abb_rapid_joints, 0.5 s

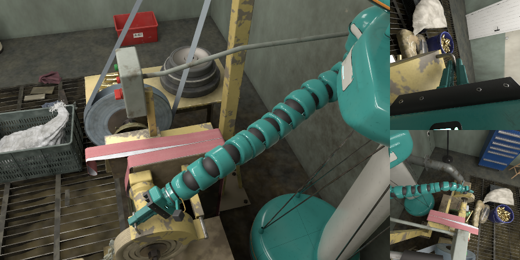R joints -51 26 -10 4 -27 -11 120, 525 627 873, 50 76 -42, 29 31 90, 8. Torso joints 523. Camera 160 936 1755, 33 -60 -73, -87 -50 2
MoveAbsJ [-50.5,26.1,-10.0,3.8,-27.0,-10.7,119.8], vmax, fine, tool0;
g_MoveTo 7.6;
Set_torso [523.4];

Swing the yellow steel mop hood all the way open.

MoveAbsJ [-51.2,23.8,-10.4,8.2,-24.2,-13.9,113.6], vmax, fine, tool0;
g_MoveTo 0.0;
Set_torso [524.4];
